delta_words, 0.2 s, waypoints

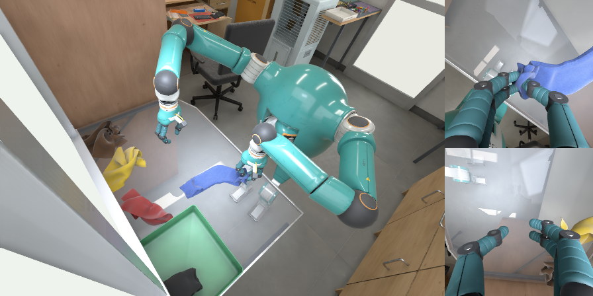R -119 625 541, 0 100 1, -64 1 -77, 34, tips 0 -26 145, 12 25 146, -12 25 146. L 179 682 421, 0 100 1, -99 0 15, 0, tips 0 10 145, 12 -6 146, -12 -5 147. Base. Camera 1574, 9 78 62, 99 -12 0

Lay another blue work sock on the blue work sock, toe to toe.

R right 0 open 1t500500500i500500500m500500500 L left 13 up 15 near 1 ccw 4t500478487i500517491m500519490
